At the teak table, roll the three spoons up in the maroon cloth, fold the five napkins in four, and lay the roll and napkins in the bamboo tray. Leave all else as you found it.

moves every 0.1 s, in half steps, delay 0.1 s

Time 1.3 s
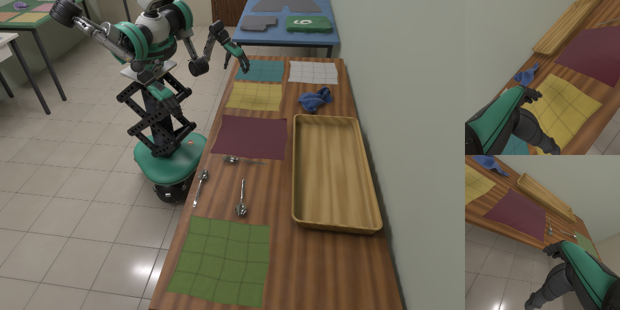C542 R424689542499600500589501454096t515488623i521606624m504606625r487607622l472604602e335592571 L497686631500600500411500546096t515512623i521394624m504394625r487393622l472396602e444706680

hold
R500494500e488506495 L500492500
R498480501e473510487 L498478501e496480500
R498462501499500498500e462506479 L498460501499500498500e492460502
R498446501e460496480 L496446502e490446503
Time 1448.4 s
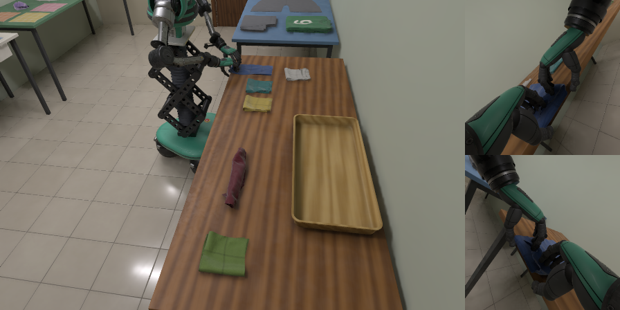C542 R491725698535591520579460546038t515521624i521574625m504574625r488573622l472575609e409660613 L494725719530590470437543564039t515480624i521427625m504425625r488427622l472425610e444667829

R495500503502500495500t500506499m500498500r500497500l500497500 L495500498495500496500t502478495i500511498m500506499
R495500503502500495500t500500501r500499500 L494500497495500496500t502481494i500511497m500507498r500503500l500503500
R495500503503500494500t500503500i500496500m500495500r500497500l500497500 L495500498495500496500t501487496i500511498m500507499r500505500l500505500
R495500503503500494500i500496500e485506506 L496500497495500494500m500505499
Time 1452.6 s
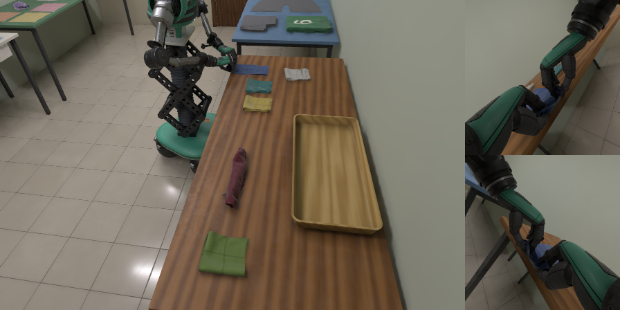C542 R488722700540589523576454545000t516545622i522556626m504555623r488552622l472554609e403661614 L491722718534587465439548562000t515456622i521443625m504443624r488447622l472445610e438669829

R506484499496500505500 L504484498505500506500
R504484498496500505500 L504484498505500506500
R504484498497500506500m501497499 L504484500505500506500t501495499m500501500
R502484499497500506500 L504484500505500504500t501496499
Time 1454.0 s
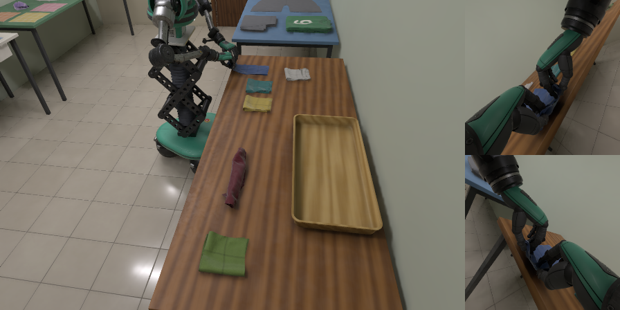C542 R490716699533592519580461547000t516545622i522556626m505555623r488551622l472553609e410657610 L492716717528592471436540565000t515456623i521444626m504444624r488448622l472446610e446666830

R516474496497500506500 L517474498505500506500t501492497i500508497m500502500
R518470495497500506500 L517472498508500507500t501490496i500509496
R521468496495500507500 L519468497508500507500t502488495i500511496m501503499
R522468495495500507500 L521468498508500507500t502486494i499512495
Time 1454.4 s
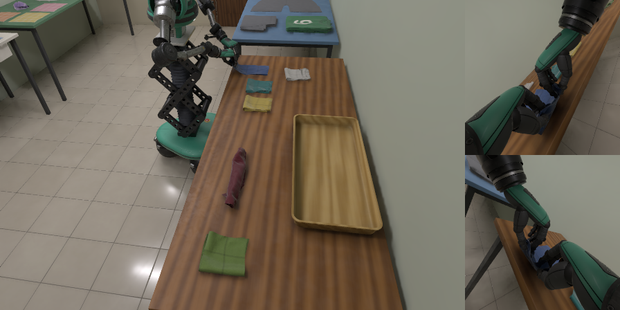C542 R492712699530594517581466547000t516545622i522556626m505555623r488551622l472553609e415655609 L495712717525594475434535567000t515456623i521443626m504445624r488449622l472447610e451665829

R525470496495500507500 L524470499506500508500t502485493i499513495m501504498e539486493
R525474496497500506500 L526474498505500506500t502484493i498514495m500504498e538486491
R525478496497500506500r500499500 L528478497507500505500e533488490
R527480495497500506500 L528480497
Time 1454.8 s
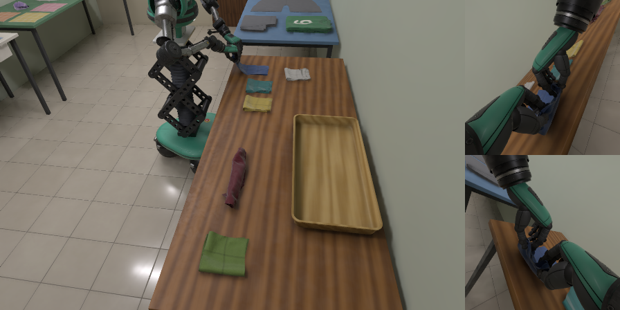C542 R497706698525596514583471548000t516545622i522556626m505555623r488551622l472553609e421653608 L499706717520596479433529568000t516455622i522443626m504445624r488449622l472447610e458663828

R531480495 L532480497505500504500
R536482495497500504500 L535482498505500504500t502483492r500501500
R539482493496500505500 L538482496505500504500i499515494m500505498l500501500
R539484493497500506500 L541486497
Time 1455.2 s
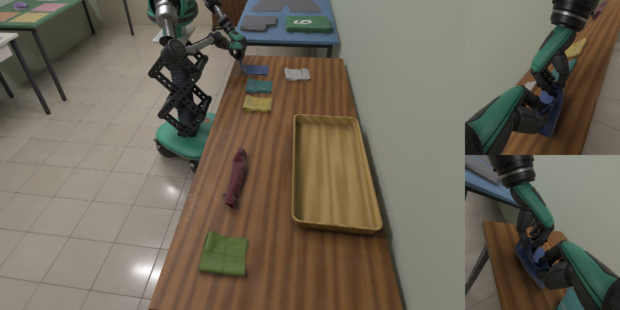C542 R502702697522597513583475549000t516545622i522556626m505555623r488550622l472553609e426652608 L505702716517597482432524569000t516455622i521443626m504445624r488449622l472447610e463661826

R537488494 L539490498504500503500
R537492494497500504500 L537492497504500503500
R535498493 L534496496504500503500
R533502494497500504500 L535502498504500503500
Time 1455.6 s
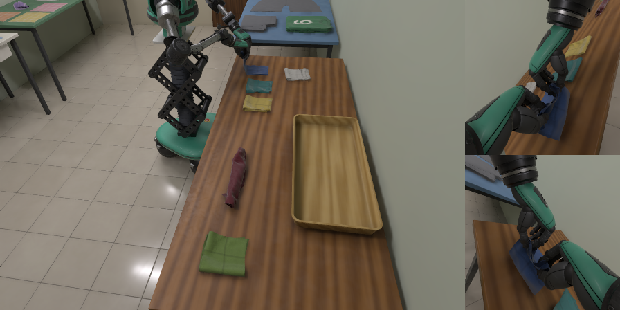C542 R510700697518598511584479550000t516545622i522556626m505555623r488550622l472553609e432652610 L512700715515598485432521570000t516455622i521443626m503445624r488450622l472448610e468660823

R531508495497500504500 L535508498504498503500
R533512494497500504500 L532514497504498503500
R530518493497500504500 L530516498504500503500
R529518494 L530518498
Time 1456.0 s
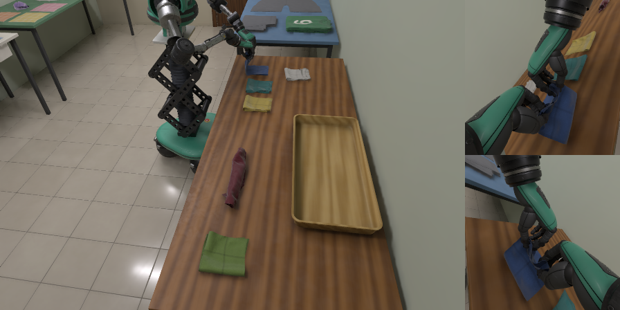C542 R516701696516598509585482550000t516545622i522556626m505555624r488550622l472553609e436653612 L518701714513598487431518570000t516455622i521443626m503445624r488450622l472448610e472660820

R529518494496502502500 L529520499501500502500
R527520495 L529520499503498501500
R527520495498500501500 L527522500
R526522493499500503500e517500507 L526522498501500502500
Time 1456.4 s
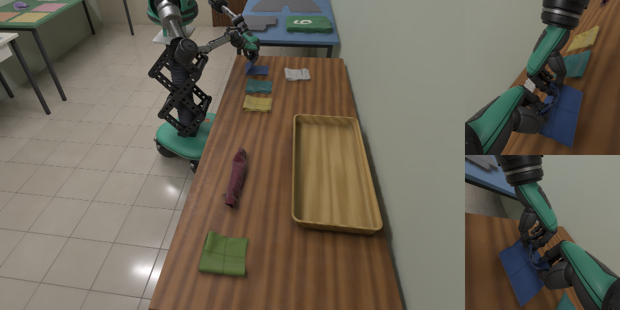C542 R522705695514599508585484550000t516545622i522556626m505555624r488550622l472553609e440655614 L524705713511599488431516570000t516455622i521443626m503445624r488450622l472448610e474660817

R526524493 L526526498501500502500
R524528494 L526526498
R522526495498500501500 L524526499503500501500
R521524496 L521524501
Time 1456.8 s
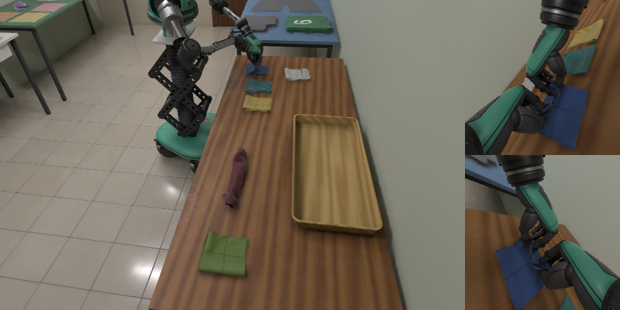C542 R527710694512599508585485550000t516545622i522556626m505555624r488550622l472553609e443655616 L529710712510599489431515571000t516455622i521443626m503445624r488450622l472448610e475661814

R516518496 L516520501
R512514496 L513516502
hold
hold
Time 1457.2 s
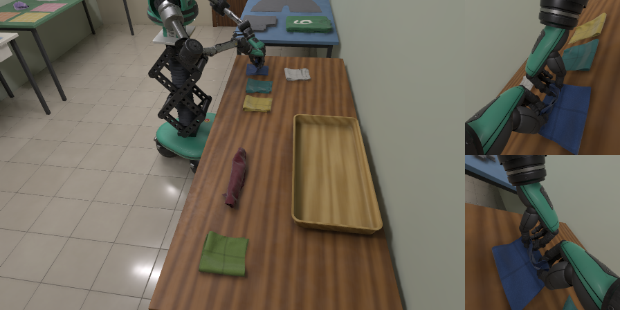C542 R530714694512599507585486550000t516545622i522556626m505555624r488550622l472553609e445656618 L532714712509599490431514571000t516455622i521443626m503445624r488450622l472448610e476662812

hold
R503504496 L503504501
R507506496498500501500 L507506501
R512510494497500504500 L512510498504500503500e513494491
R517512493497500504500 L519510497
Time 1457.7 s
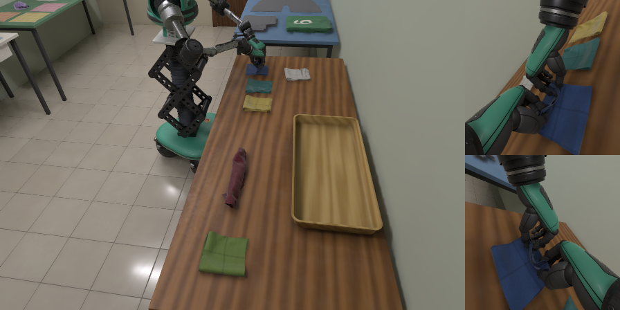C542 R531714694512599507585486550000t516545622i522556626m505555624r488550622l472553609e445657619 L533715712509599490431514571000t516455622i521443626m503445624r488450622l472448610e476662811

R520514492497502504500 L522514495505498504500
R522514491496500505500 L522514495505498504500
R520514492496500505500 L520514494505500504500
R518514491497500504500 L519512497504500503500
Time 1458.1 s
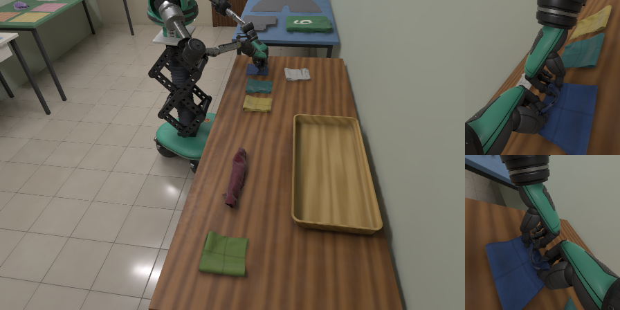C542 R534717693509599505586490551000t516546622i522556626m505555624r488550622l472553609e449657621 L537717711507600493430510571000t516455622i521443626m503445624r488450622l472448610e479661808

R514512493497502504500 L514512497
R511508494 L511508499503500501500
R506504495498500501500 L507504501
L504502503
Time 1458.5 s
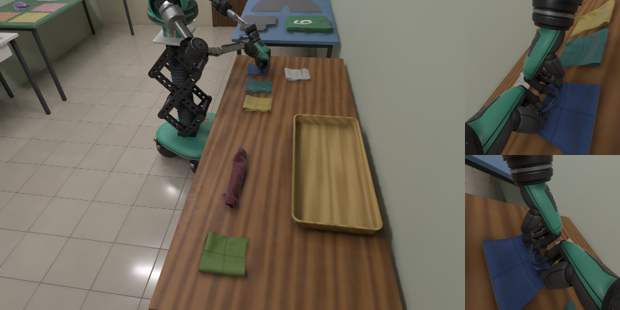C542 R537719692506600504586493550000t516546622i522556626m505555624r488550622l472553609e451657623 L539719709505600494430508571000t516455622i521443626m503445624r488450622l472448610e481661804

hold
hold
R501500497497500504500 L502502504504500503500
R503500496495500507500 L504502503507500505500
R506502495492502511500 L508502503512500510500
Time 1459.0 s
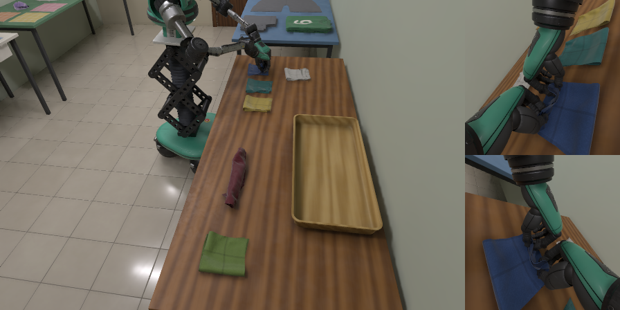C542 R537719691505600503586494551000t516546622i522556626m505555624r488550622l472553609e452657623 L540719709504600495430506571000t516455622i521443626m503445624r488450622l472448610e481661804

R508504494491502514500 L509504504513498511500
R508502494491500514500 L509502504512498510500
R505502493492500511500m500497499 L507502505509500509500t502484493m501504498
R505502493t501509497i498489496m500498500r500502500l500501500 L508502507507500505500t501489496i500512496m501503499r500498500l500498500
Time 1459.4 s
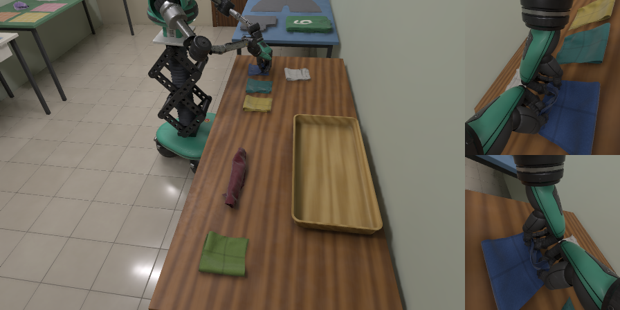C542 R538719691497600499586503551000t516546622i523557626m505555624r488550622l472553609e456656626 L541719709497600502430497571000t516455622i521442626m503445624r488450622l472448610e484659800

R505502493t500498501i499496498m500502501r500506500l500505500 L508502507t500501500i500505498m500499500r500494500l500495500
R507500492t499489502i499502499m500505501r500508500l501507500 L508502507t499511502i500499499m500495501r500492500l500492500
R507500492t499490502i499500499m499503501l500506500 L510500506t498509502i499501499m500497501l500494500
R509500495498500501500t499486502i499506500m499506501r500508500l500508500 L509500504t498514501i500494499m500493500r500492500l499491500
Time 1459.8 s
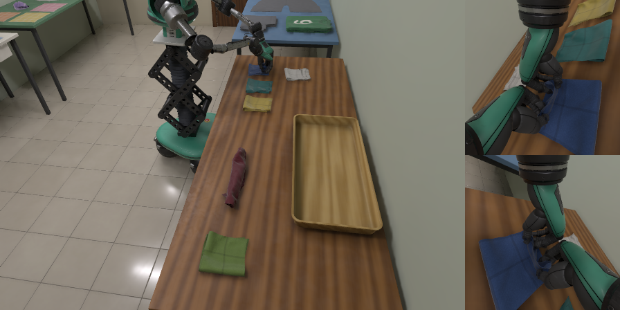C542 R539719690494600497586506551000t516542623i522557626m505557625r488555622l472557609e457655627 L542719710495600505430493571000t516458623i521443626m504444625r488445622l472444609e486658798

R508500498t500494501i499503500m500502500r500504500l500504500 L510498502t499505500i500498500m500498500r500497500l500496500
R510498497t500493500i500507500m500506500r500507500l500507500 L510500502t500507500i500493500m500494500r500493500l500492500
R509496495t500499500i500501500m500501500r500502500l500502500 L512498501t500501500i500498500m500498500r500497500l501498500
R512496494t500496500i500504500m500505500r500504500l500504500 L513498502t500504500i500495500m500495500r500495500l501495500
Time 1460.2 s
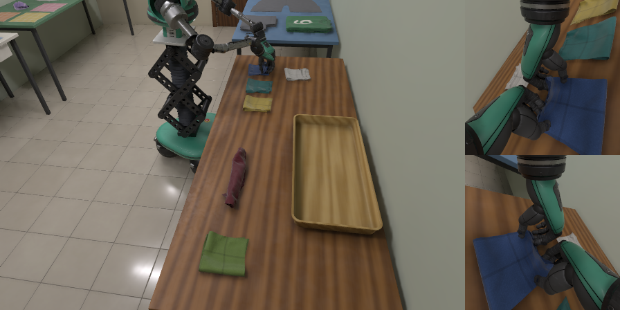C542 R541719689494600496586507550015t515531625i521562625m504561625r488562622l473564609e458655627 L544719711495600505430493571015t515468624i521439625m504439625r488439622l472436609e486658798

R514496493501500497500t500498500m500502500 L515496503499500498500t500502500i500498500m500498500r500498500l500498500
R516494492t500497500i500503500m500504500r500503500l500503500 L517494502496500497500t500503500i500497500m500497500r500497500l500497500
R516492492503500496500m500502500 L517494502496500497500t500502500i500498500m500498500r500498500l500498500
R516490492504500495500i500502500m500502500r500502500l500502500 L518492504495500496500t500502500i500498500m500498500r500498500l500498500
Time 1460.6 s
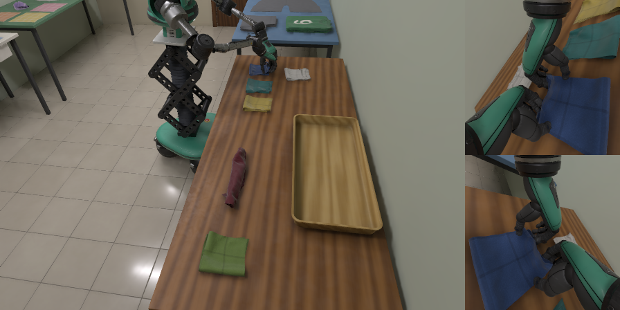C542 R544719688495600497586506551023t515528624i521566625m504566625r488566622l472568609e459654628 L547719711496600504430494571022t515471624i521435625m504434625r488434622l472432610e487658797

R513490491503500494500t500498500i500502500m500502500r500502500l500502500 L516490505495500496500t500503500i500498500m500498500r500498500l500498500
R511490490503500494500 L514490509495500496500
R506488490503500494500t501498500i500502500m500502500r500502500l500502500 L509488509495500496500i500498500m500498500r500498500l500498500
R502482490503502494500 L505482509495498494500
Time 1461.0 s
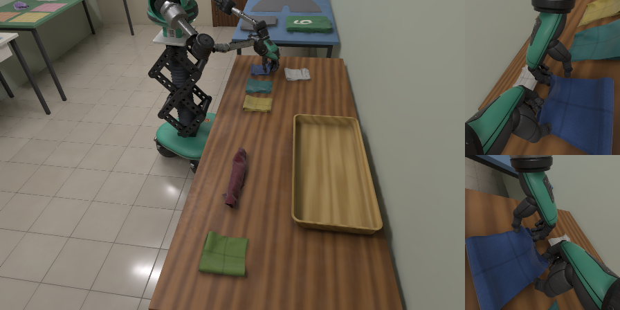C542 R547717686499600499586502551027t514526624i521568625m504568625r488569622l472570609e459654627 L551717712498600501430498571027t515474624i521432625m504432625r488432622l472430610e487657798

R496476488504502491500t500498500i500502500r500502500l500502500 L499476512494498492500t500502500i500498500m500498500r500498500l500498500
R494468488506504490500m500501500r500501500e482488473 L497468515491496491500
R492462484506506490500t500498500i500502500m500502500r500501500l500502500 L496462518491494491500t501502500i500498500r500498500l500498500
R493458486506508490500i500501500r500501500 L498458517491492491500m500499500
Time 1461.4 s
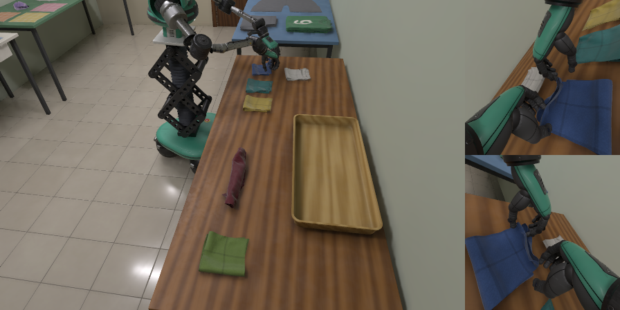C542 R547712684504600502587495549030t515524624i521570625m504570625r488571622l472572609e456653623 L551713714503600497429505570031t514476624i521430625m504430625r488430622l472428610e485657803

R491462487506506490500t500498500i500501500m500502500r500502500l500502500 L497462515494494492500t500502500i500498500m500498500r500498500l500498500e492490531
R493470490504504491500i500501500 L497468511495496494500
R495480491502504495500 L497478508495496496500t500501500m500499500
L497490504
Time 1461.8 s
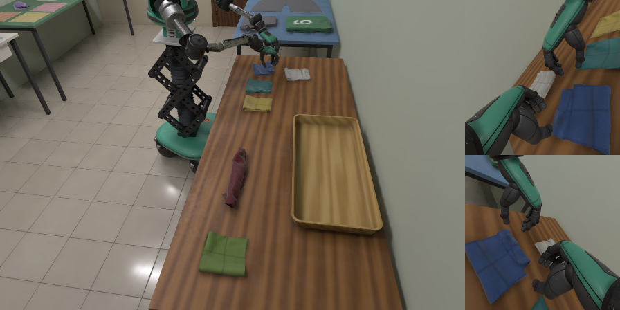C542 R546705681512599506588487545034t515522624i521571626m504572625r488572622l472574609e451651618 L551705717510599492427513567035t515478624i521428625m504428625r488428622l472426610e483655809

R500496500 L501496502
hold
hold
R500500500502500499500
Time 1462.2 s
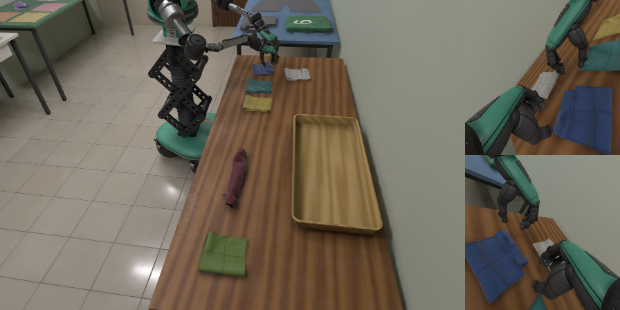C542 R546704681512599506589486544035t515522624i521572626m504572625r488573622l472574609e451651618 L551704718510599491426514566035t515478624i521428625m504428625r488427622l472425610e483655810

hold
hold
hold
R496500502 L498500501
R496504505503498496500
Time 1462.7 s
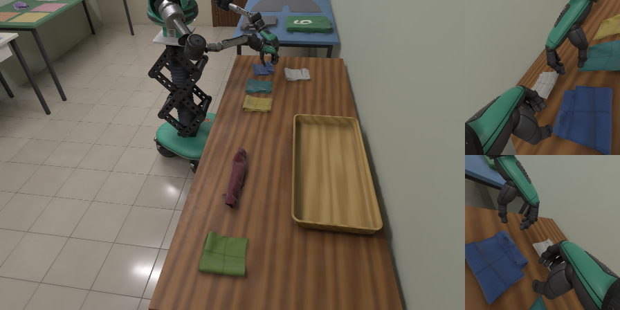C542 R546704681513599506589486544035t515522624i521572626m504572625r488573622l472574609e450651618 L551704718510599491426514566035t515478624i521428625m504428625r488427622l472425610e483655810

R495508507504498491500 L497500504
R494512510505498488500 L497500504499500498500
R491514514506498486500 L496500505
R490516516510498484500 L495502507499502498500
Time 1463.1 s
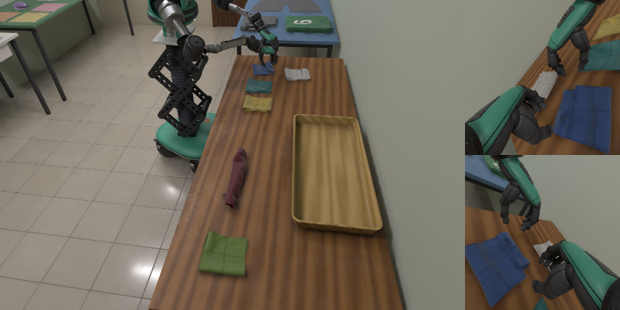C542 R545705682517598509587481545035t515522624i521572626m504572625r488573622l472574609e448652617 L550704718511599490426514566035t515478624i521428625m504428625r488427622l472425610e482655811

R488520520511496483500 L493502508497502499500
R488520520510496481500 L493502508497502499500
R490520519509496482500 L493500508496502497500
R491520518508498485500i500499500m500499500r500499500l500499500 L493500508
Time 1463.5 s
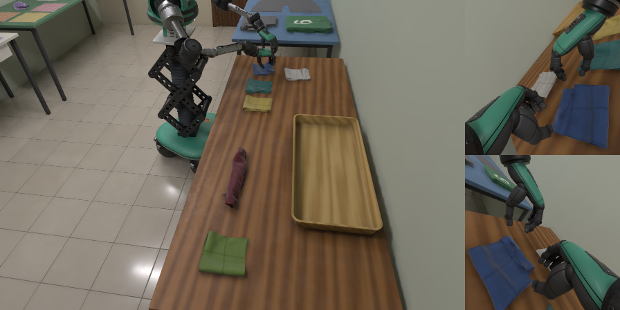C542 R543709686529595515583468545035t515522624i521572626m504572625r488573622l472574609e443657617 L549704719511599489427516566035t515478624i521428625m504428625r488427622l472425610e481656813

R496520513507498487500 L494502510
R495518512507498487500t500501500 L493502508499502498500
R498516510506498490500 L493502508498502496500
R500518509503498494500 L493502508
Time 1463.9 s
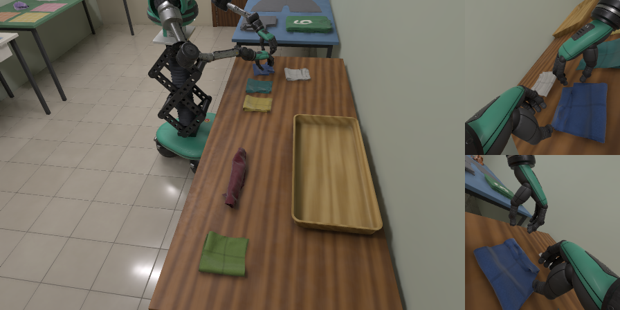C542 R543712689537590521579457544034t515522624i521571625m504571625r488572622l472574609e439662620 L548705721513598488428518567035t515478624i521428625m504428625r488427622l472425610e479656815

R505516504503498494500 L495500507497500499500
R505516504503498494500 L497500506497502499500
R506514503 L496500505
R507512505503500496500 L496502505499500498500
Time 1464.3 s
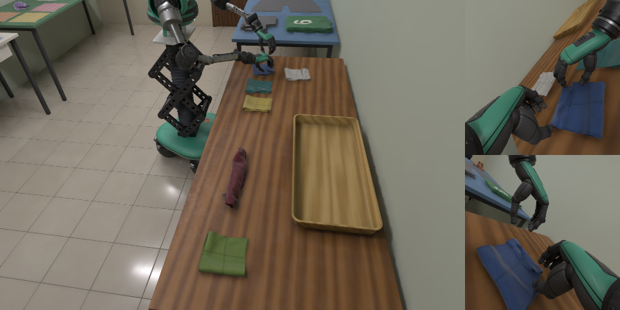C542 R543716690541588524576452544033t515523624i521571625m504571625r488572622l472574609e438664622 L547705722514598486429520567035t515478624i521428625m504428625r488427622l472425610e478656817

R509510504503500496500 L497500504499500498500
R510508506t500501500i500499500r500499500l500499500
R512504505m500499500
R511500508r500498500l500498500 L500500500
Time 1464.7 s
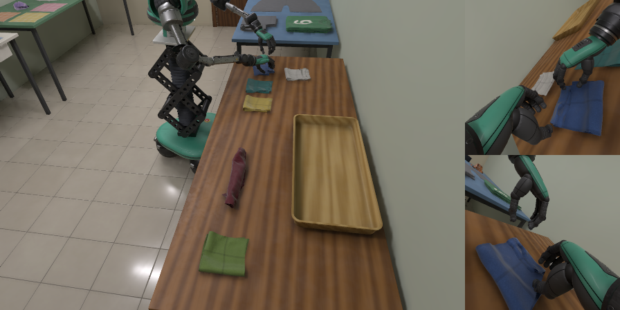C542 R545718692543587525575450544033t515523624i521571625m504571625r488572622l472573609e439666624 L546705723515598485429521567035t515478624i521428625m504428625r488427622l472425610e477656818

R512500510r500499500l500499500
R515498510t500501500i500499500r500498500l500498500
R515498508m500499500r500500499l501500500
R515500508499500498500r500499500l500499500
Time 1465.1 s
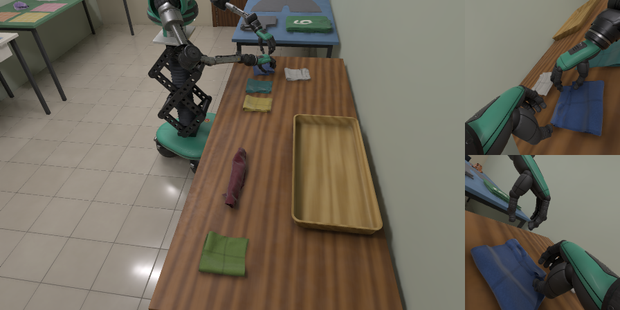C542 R548718693543587525575450544031t515524624i521570625m504570625r488570622l472572609e442666626 L546705723515598486429521567035t515478624i521428625m504428625r488427622l472425610e477656818

R514500509r500501500l500501500
R514498509t500501500i500499500r500499500l500499500
R513498507m500499500r500499500
R511498508r500498500l500498500
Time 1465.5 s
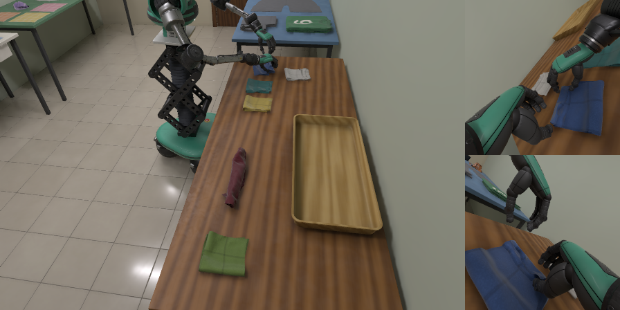C542 R551718695543587525575450544030t515524624i521569625m504569625r488570622l472572609e444667628 L546705723515598486429521567035t515478624i521428625m504428625r488427622l472425610e477656818

R511496508t500501500m500499500r500499500l500499500
R510496506r500499500l500499500
R507496505t500505499i500497500m500499500r500495500l500495500
R504496503t500501500i500499500r499500500l501500500
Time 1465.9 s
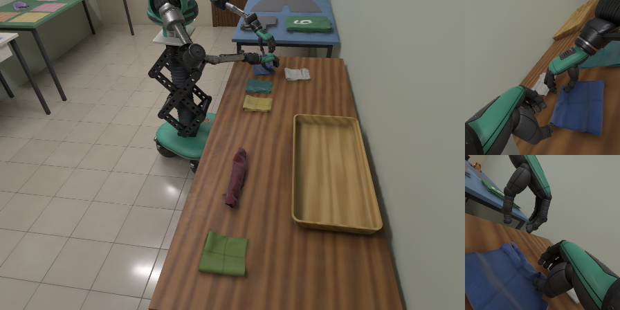C542 R553718696543586525575450544028t515525625i521568625m504568625r488568621l472570609e447666629 L546705723515598486429521567035t515478624i521428625m504428625r488427622l472425610e477656818

Rr500501500l500501500
hold
R500500500
hold
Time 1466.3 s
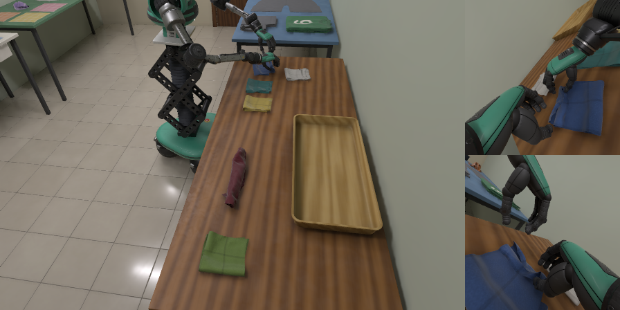C542 R553717697544586525575450544025t515527624i521567625m504568625r487568622l472570609e447666629 L546705723515598486429521567035t515478624i521428625m504428625r488427622l472425610e477656818

hold
hold
hold
hold
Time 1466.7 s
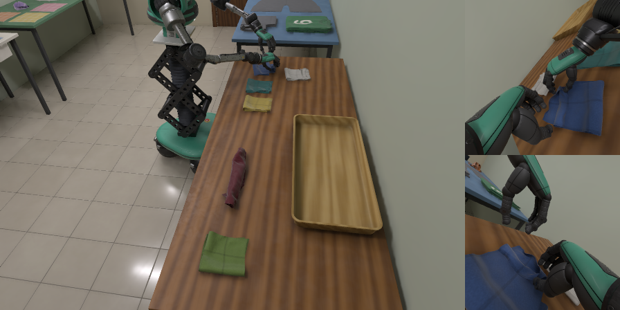C542 R554717697544586525575450544026t515527624i521567625m504568625r488568622l472570609e447666629 L546705723515598486429521567035t515478624i521428625m504428625r488427622l472425610e477656818

hold
R503500501497500506500
R505502502491502514500t500499500i500501500
R507502501490502519500
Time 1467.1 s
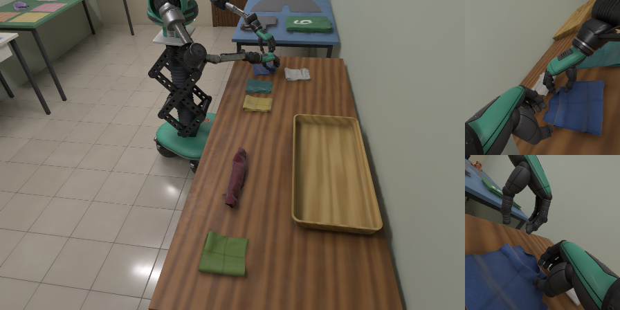C542 R554717697541588524576452544026t515527624i521567625m504568625r488568622l472570609e448666629 L546705723515598486429521567035t515478624i521428625m504428625r488427622l472425610e477656818

R505504504490502519500
R505502502490502516500
R505504502490502516500m500501500r500501500l500501500
R507502501490502519500e532474506
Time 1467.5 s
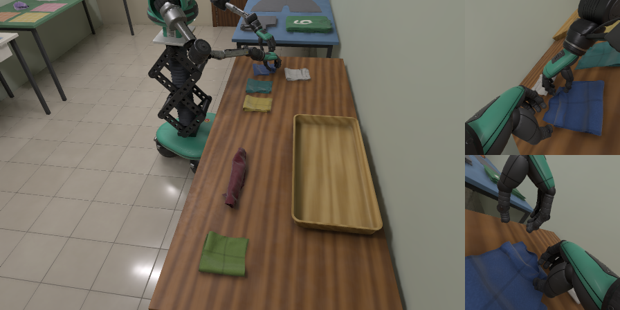C542 R554719697530594517582465546027t515526624i521568625m504568625r488568622l472570609e454662630 L546705723515598486429521567035t515478624i521428625m504428625r488427622l472425610e477656818

R505502502490502516500t500501500m501500500r500498500l500498500
R503500501494502510500t500507498i500496499m500498499r500494500l500494500
R498502501t501513497i500493498m500496499
R499500498t501517496i500491498m500495499
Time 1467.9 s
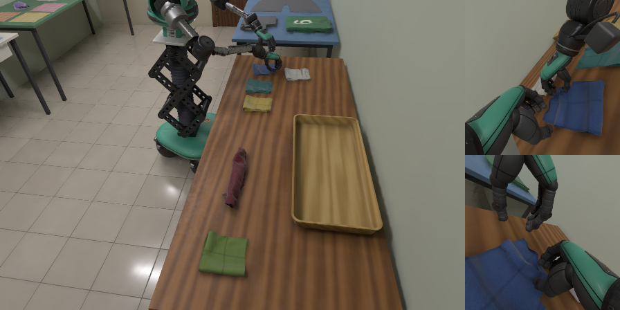C542 R555719697522597512585475546022t515529624i521566625m504567625r488565622l472567609e459658631 L547705723515598486429521567035t515478624i521428625m504428625r488427622l472425610e477655818

hold
R496502497t501508497i500496499m500497499r500498500l500498500
Rt500505498i500496499m500497499r500497500l500497500
R496502497m500497499r500497500l500497500
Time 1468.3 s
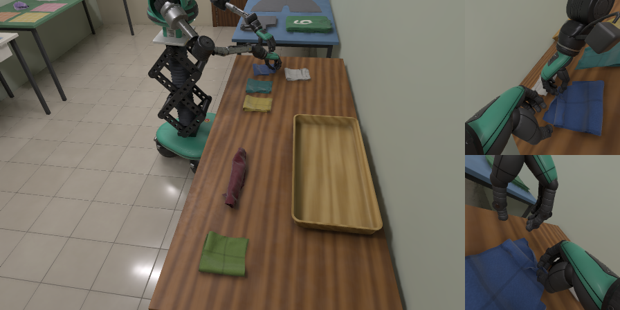C542 R555720697522597512585475546002t516544620i521559623m504563624r488562622l472564609e459658631 L546705723515598486429521567035t515478624i521428625m504428625r488427622l472425610e477656818

Rt500502500
Rt501503499m500498500r500498500l500498500
R497500499i499497499
Ri499496499m500498500
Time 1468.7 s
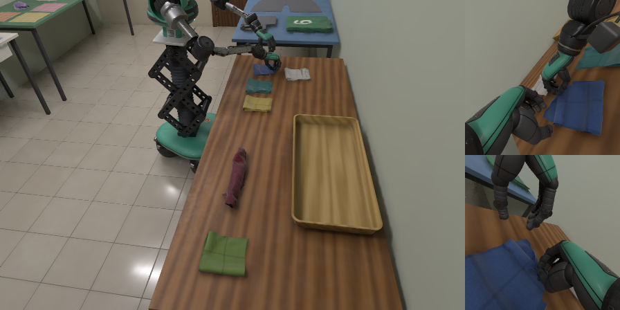C542 R554720696522597512585475546000t516544620i521558623m504560623r488559622l472561609e458658631 L546705723515598486429521567035t515478624i521428625m504428625r488427622l472425610e477656818

R496502497r500499500l501499500
Rt501504499
Ri500496499m500499500r500499500l500499500
Ri500495499r500499500l500499500
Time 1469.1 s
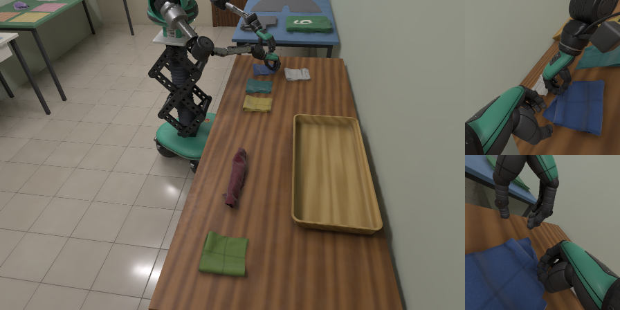C542 R554720696522597512585475546000t516544620i520558624m504559623r488558622l473560609e458658630 L546705723515598486429521567035t515478624i521428625m504428625r488427622l472425610e477656818

Rm500498500l500499500
Rt501505499r500499500l500499500
Rm500498500r500499500l500499500
Rt501506498i500494498r500498500l500499500
Rt501506498m500497499l500498500
hold
Rr500499500
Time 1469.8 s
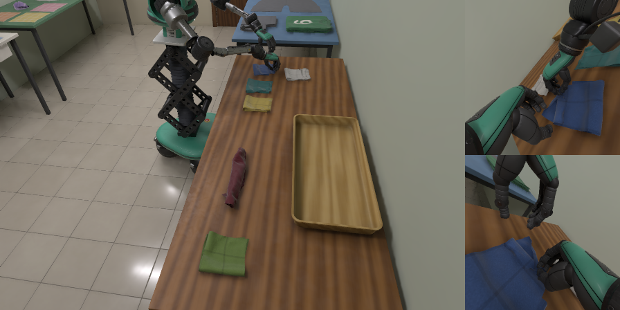C542 R554720696522597512585475546000t516544621i521557624m504557624r488555622l472557609e458658630 L546705723515598486429521567035t515478624i521428625m504428625r488427622l472425610e477655818

Rt501507497i499493498
hold
R498498501
R497494499r500499500
R494490497l500499500
R491486496499500503500
R486482494
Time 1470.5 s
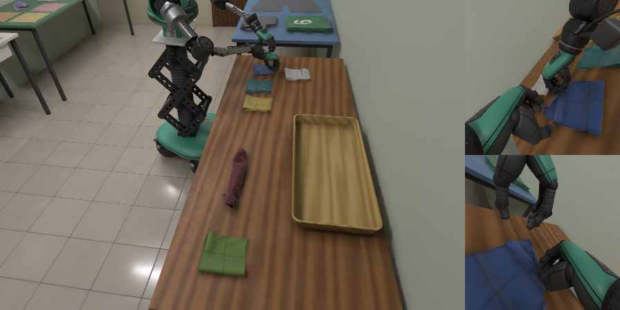C542 R553719696522597512585475546000t515544621i521557624m504557624r488554622l472556609e457658630 L546705723515598485429521567035t515478624i521428625m504428625r488427622l472425610e477656818

R484476495
R480474492
R480472492499500503500
R477472491
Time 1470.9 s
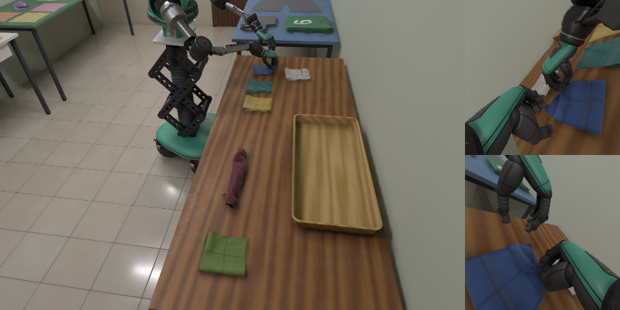C542 R550715695521597511585476546000t515544621i521557624m504557624r488554622l472555609e455657626 L546705723515598485429521567035t515478624i521428625m504428625r488427622l472425610e477655818

R478470493
R478472493
R481472494499500503500
R483476493
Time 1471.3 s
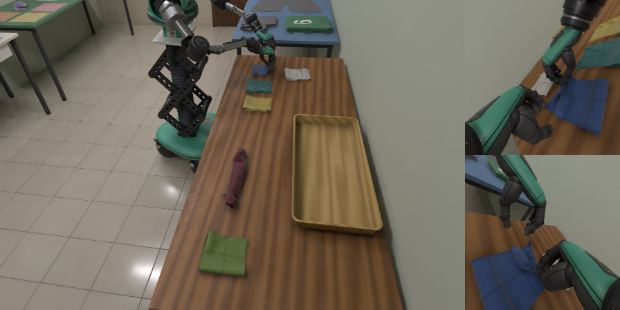C542 R546709693520597511586477547000t515544621i521557624m504557624r488554622l472555609e453655622 L546705723515598485429521567035t515478624i521428625m504428625r488427622l472425610e477655818

R486478494e494484485
R487484493e495486487
R492488497
R495494498
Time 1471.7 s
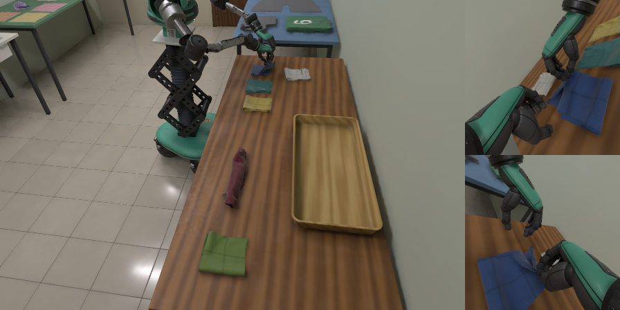C542 R543705692519598510586479547000t515544621i521557624m504557624r488554622l472555609e451652619 L546705723515598485429521567035t515478624i521428625m504428625r488427622l472425610e477655818

hold
hold
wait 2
R496496502
R494492501
